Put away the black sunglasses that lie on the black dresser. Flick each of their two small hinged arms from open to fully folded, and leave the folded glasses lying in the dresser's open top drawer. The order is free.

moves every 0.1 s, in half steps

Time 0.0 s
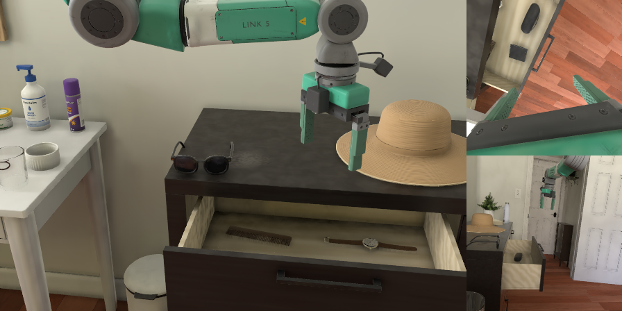C527 R544604453500600501553501415110e457542454

hold
B500505505
B500517517
B500534532
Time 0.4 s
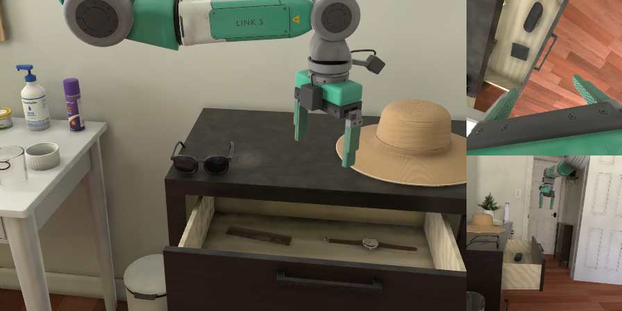C527 R539604457500600501556501417110e454542455

B500548545
B502554552
B504553552
B505545544
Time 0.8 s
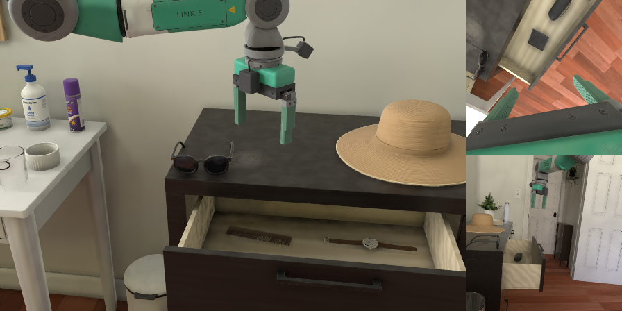C527 R513605479500600501567501426110e431542464

B504531530
B503514514
hold
hold
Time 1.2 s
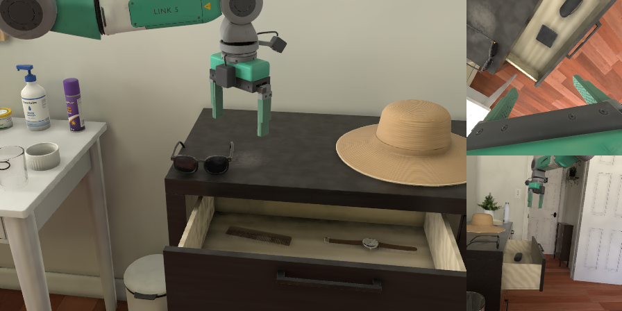C527 R506604484500600501570500428110e421542468

hold
hold
hold
hold
R500504500
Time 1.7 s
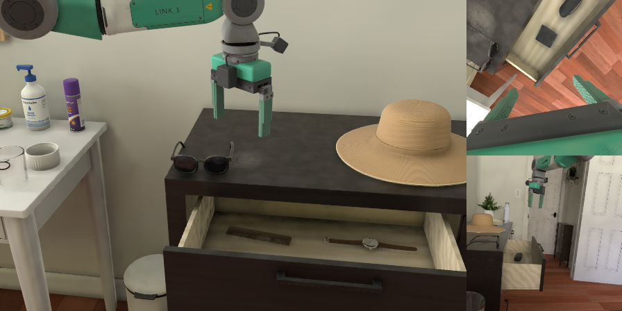C527 R507604484500600501570501428110e422542467

R500512500e500512500
R500526500e500528500
R500540500e500542500
R500552500e500546500
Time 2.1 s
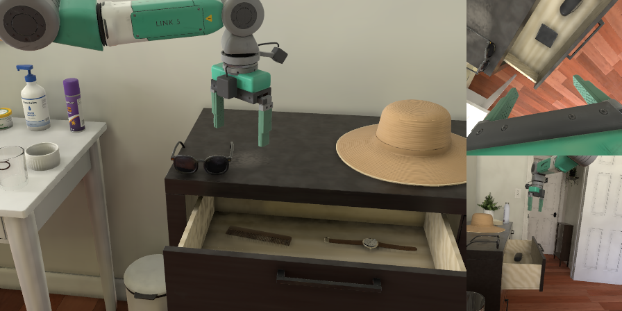C527 R507611484500600501570501428110e422546467

R500558500e500546500
R500554500e500546500
R500548500e500546500
R500544500e500546500
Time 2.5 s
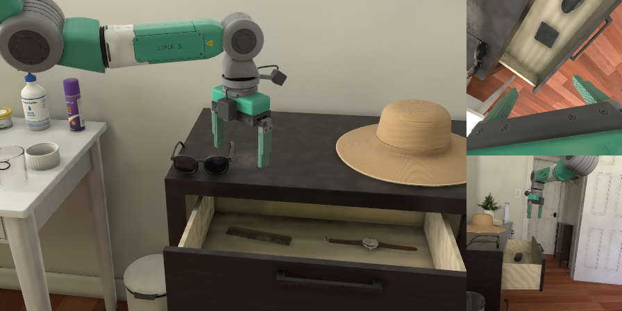C527 R507621484500600501570501428110e422555467

R500544500e500546500
R500542500e500546500
R500544500e500546500
R500546500e500546500
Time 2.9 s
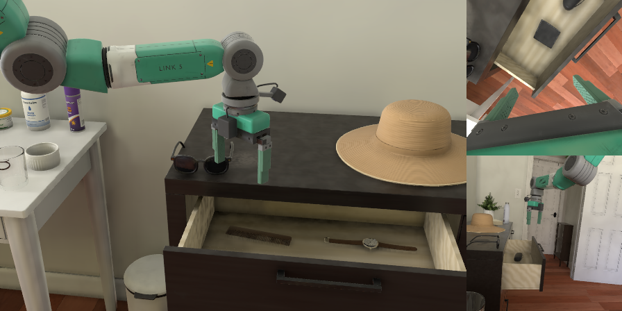C527 R507630484500600501570501428110e422564467

R500546500e500546500
R500544500e500546500
R500540500e500546500
R500528500e498542500
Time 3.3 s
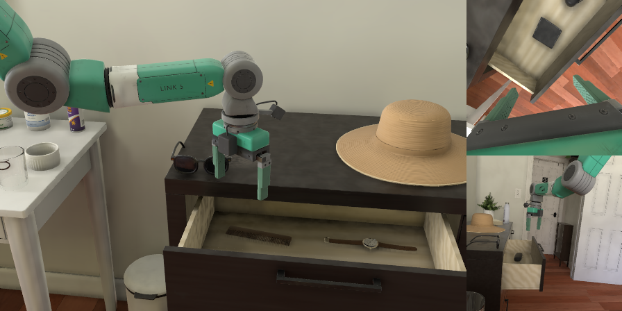C527 R506638484500600501570501428110e422573467

R500514500e500526500
hold
hold
hold
hold
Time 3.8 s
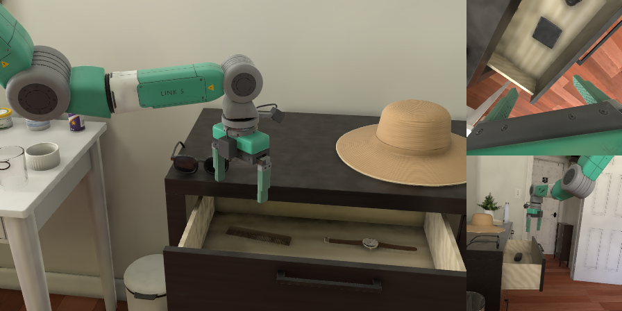C527 R507639484500600501570501428110e421577467

hold
R501500504
R504496514504498497500
R510490529509494493500e494496517
R514484544514490488500e490494528
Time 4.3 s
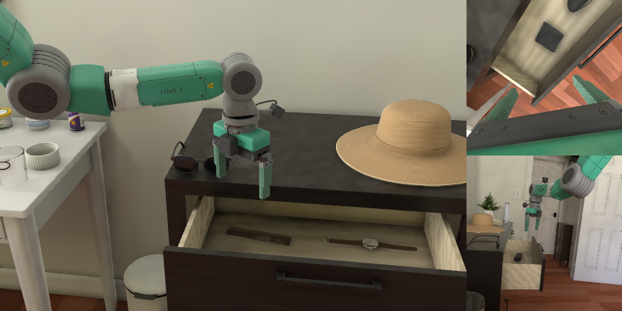C527 R508638487503600505572501430110e421576468

R515478563518486485500e485492536
R514474575520486483500e479492541
R510474585524484481500e472490548
R501476593525482478500e463490554
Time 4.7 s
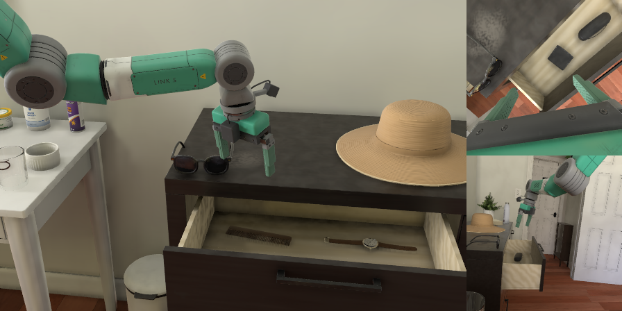C527 R510633503514597520579502438110e418575477

R491480594525482476500e451488555
R476486592523484477500e441488557
R464494588523484479500e431488556
R452500587523486479500e423486557
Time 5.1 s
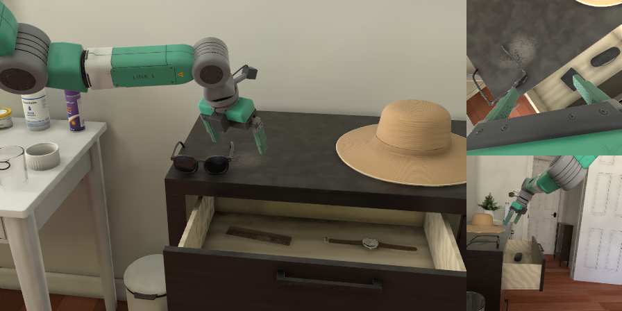C527 R505631521525589538585498448110e407572488

R448496588527494478500e415482556
R446486590533504477500e409474555
R445480580537512477500e404468552
R436484563534518481500e399464546
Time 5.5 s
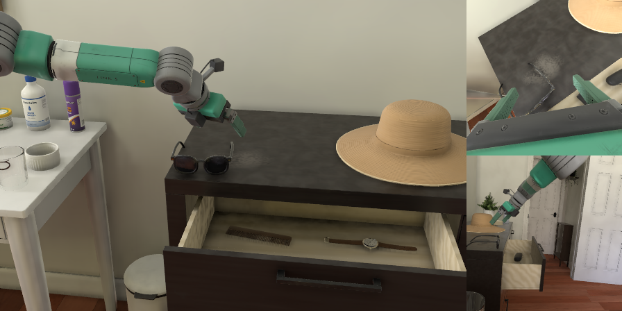C527 R494628538539573555583497445110e389567499

R427498538526520486500e400464536
R422512517519522491500e405466527
R420520503513522494500e412468518
R424526490508520497500e422472509
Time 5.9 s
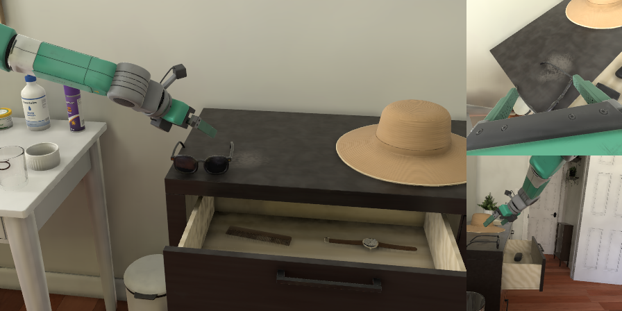C527 R479630541552563557574500433110e370561505

R435526485502514498500e438478503
R447522483500510500500e454482500
R466514489500506500500e470488502
R483506494500504500500e486492502
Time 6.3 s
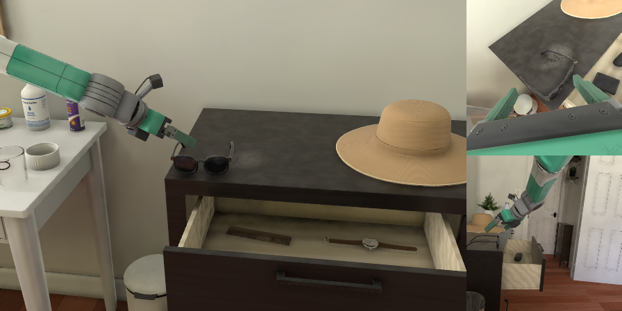C527 R469634538556563554569500428110e360557505

Re496498501
R500500500
hold
hold
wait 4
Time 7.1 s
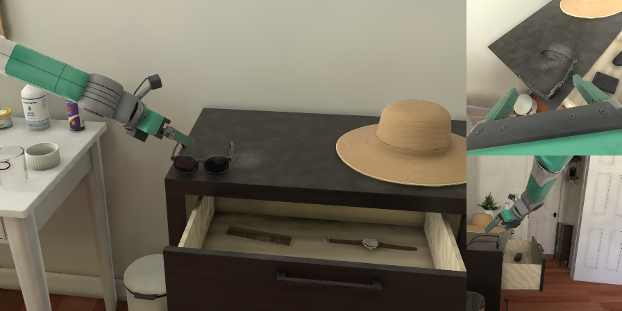C527 R469634538556563554569500428110e359557505

R511526509
R523550517
R529562520
R523554519
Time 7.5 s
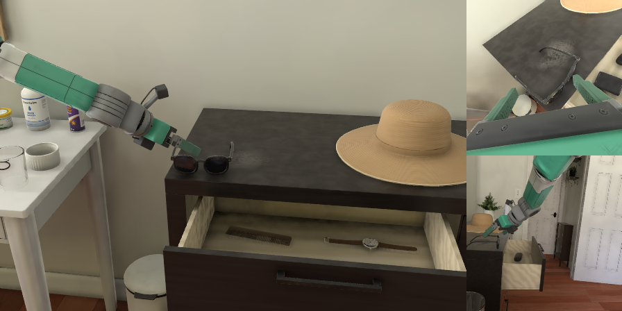C527 R473641540556563554569500428110e365561503

R514540512
R507522505
R500510502
hold
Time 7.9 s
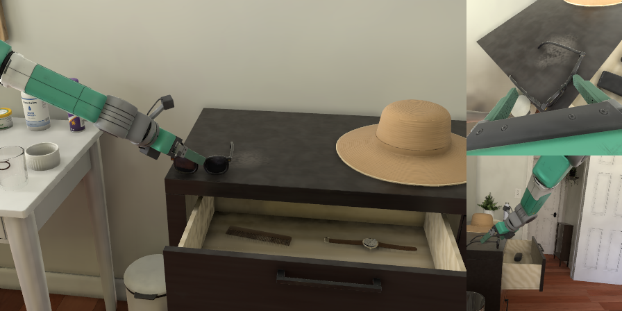C527 R475647542556563554569500428110e369564501

hold
R500500500500500500460
R500500500500500500460
R500500500500500500464
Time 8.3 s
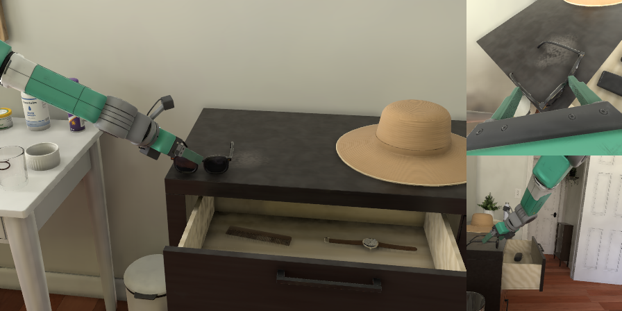C527 R475647542556563554569500428082e369564501

hold
hold
hold
R504500499500500500483
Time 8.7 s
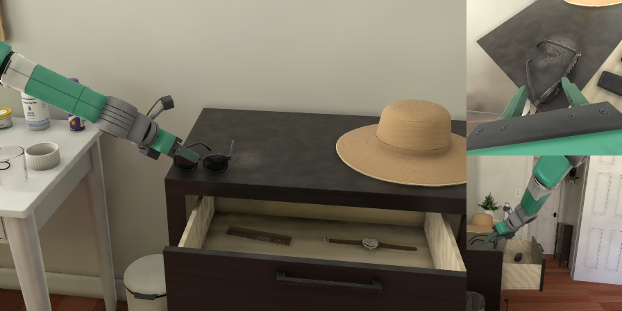C527 R475647542556563554569500428068e369564501

R518500496
R531500492500500500483
R541498488
R541500488500500502483
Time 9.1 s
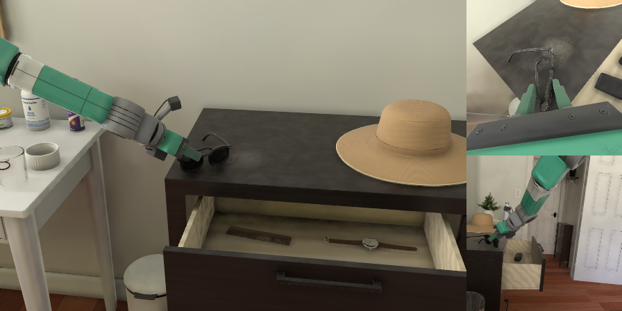C527 R480647541556563554569500428034e373564501

R541500486
R539500487
R525500490
R510500499500500498495
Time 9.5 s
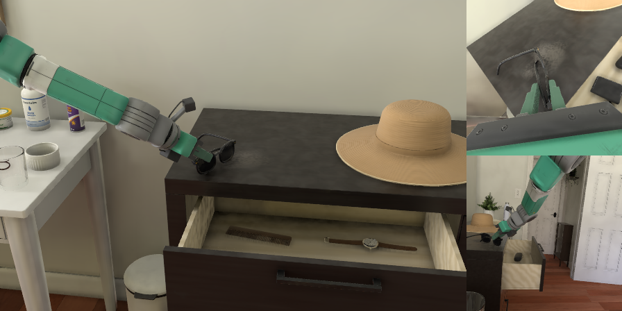C527 R487647538556563554569500428021e380565501

hold
hold
hold
R500500500500500500521
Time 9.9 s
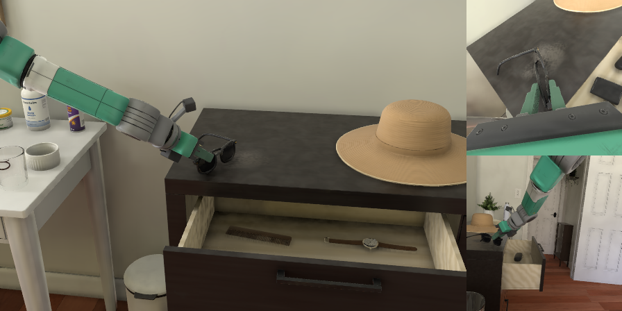C527 R487647538556563554569500428021e380565501

hold
hold
hold
R503490504498506502517
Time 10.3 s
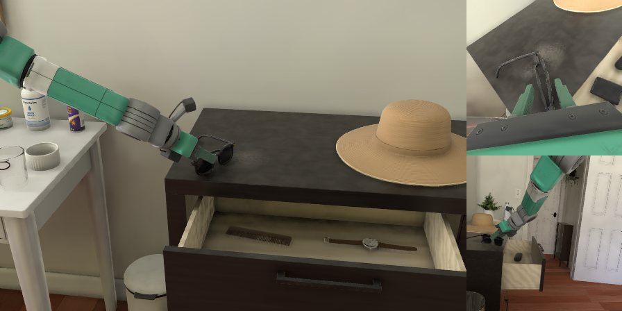C527 R487647538556563554569500428052e380565501

R505472509498518502500
R510460517498528502516
R509462521498534502500
R513472522499538504510
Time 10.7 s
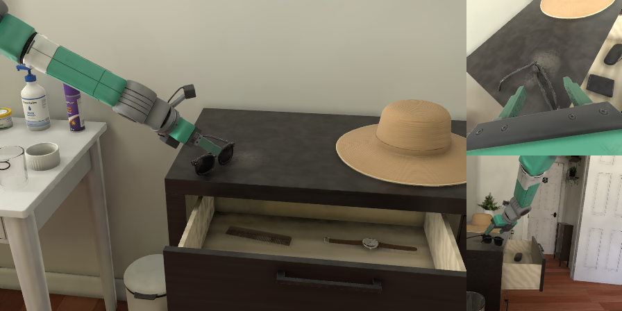C527 R489640541564564542554501416084e379556509

R512484527499538504500
R512494527498538502509
R512500527498538502500
R512500529499538504509
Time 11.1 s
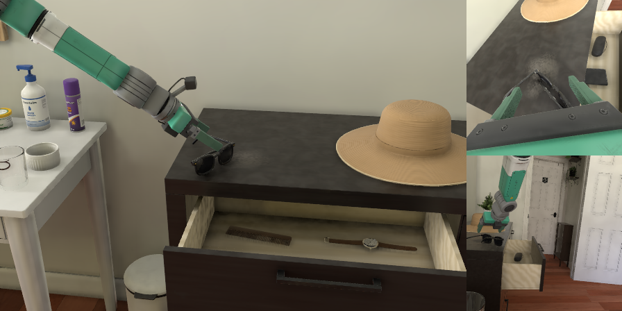C527 R491639547571566523530501405102e384545517

R512500529499538504500
R510498527497536505507
R507500523498534502500
R508498517498524502500
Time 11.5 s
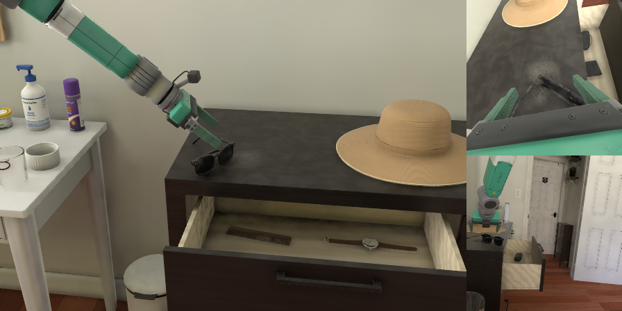C527 R493639552574568505507500400110e394540519

hold
R500500502500504502500
hold
R500500500500500500500
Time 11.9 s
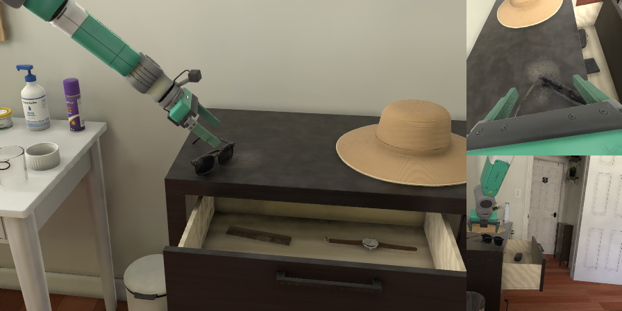C527 R493639552573568503503500400110e396539519

R502502500
R510518501500498500500
R518534501500496500500
R522540501
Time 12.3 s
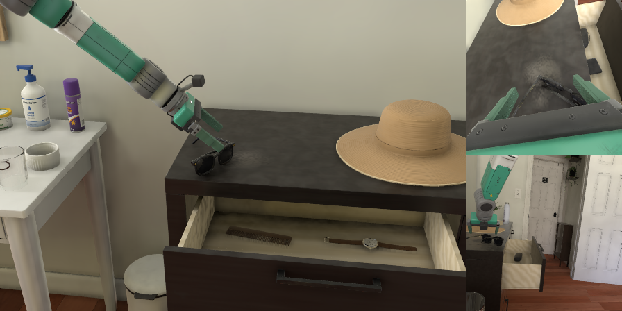C527 R496644552573568503505500400110e399542517

R518538501
R512528500
R506518499
hold
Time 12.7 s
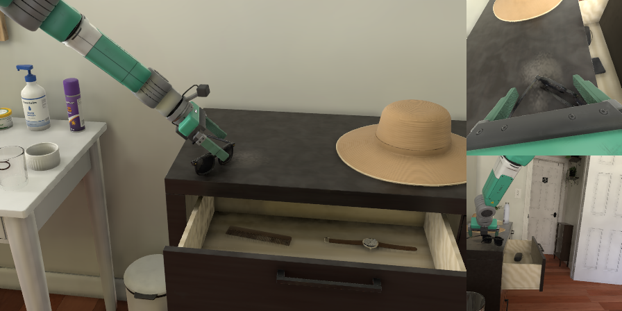C527 R498648553573568504505500400110e405548512

hold
hold
R500500500500500500466
hold
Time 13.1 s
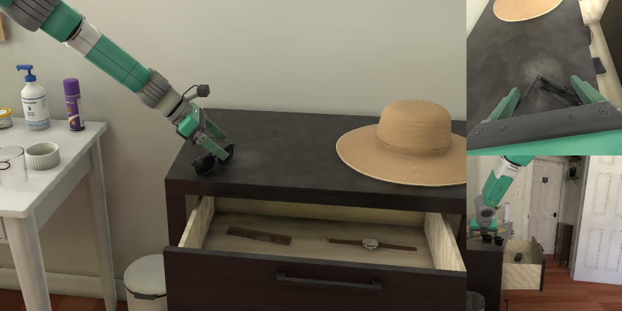C527 R498648553573568504505500400091e405549512

hold
hold
R500500500500492500487
R498500498500478500500
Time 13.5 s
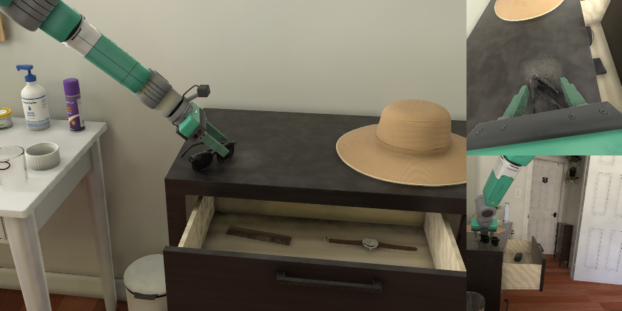C527 R498648553573568506509500400063e405549512

R495502495500466500487
R493502493500462500500
R495500493500462500490
R493500495500462500486
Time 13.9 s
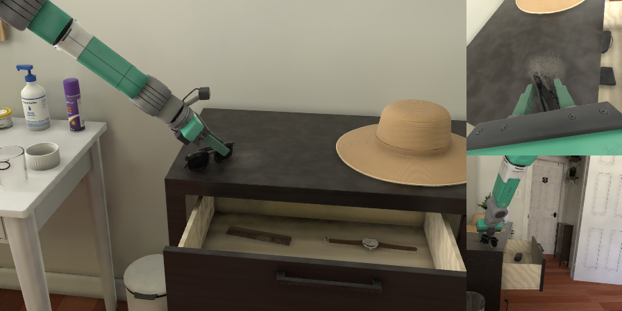C527 R497649551569568524534500406036e398549513

R493500495500462500483e472528488
R493500495500462500500
R495500495500470500500
hold
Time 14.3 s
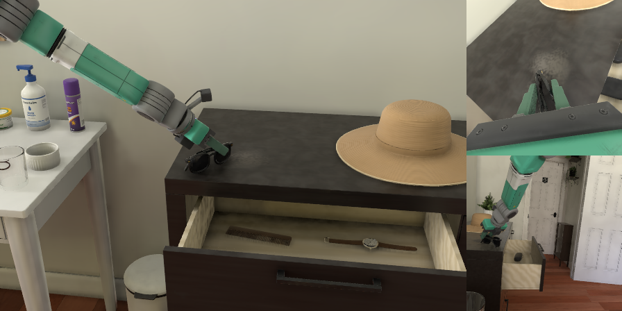C527 R496649550561568539554500416029e394554511

R500500500
R500500500500500500490
hold
R500496498
R503476492502500498500
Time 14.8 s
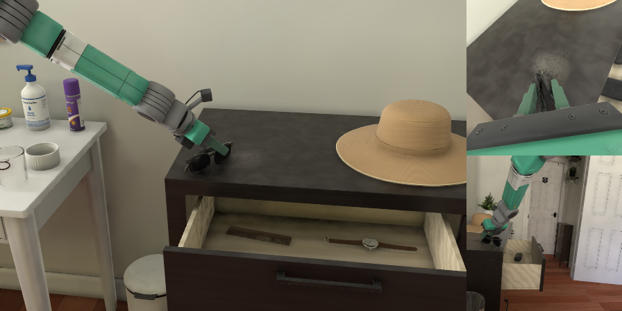C527 R496648550561568539554500416029e394554510

R509450481
R523432459502502498500
R534428439503504495500
R543444415501506496500
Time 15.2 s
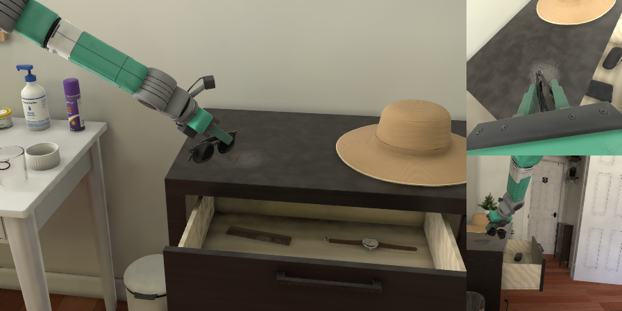C527 R499637543563567540554500416029e390550514

R547466405502506498500
R552490398
R550512396500504500500
R547532401498504502500
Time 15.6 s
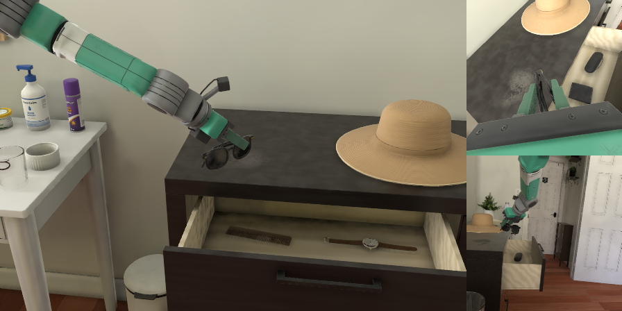C527 R509633523565566538551500414029e395553511

R544546407498504502500
R534550427498504502500
R523546446498502502500
R511528476498502502500
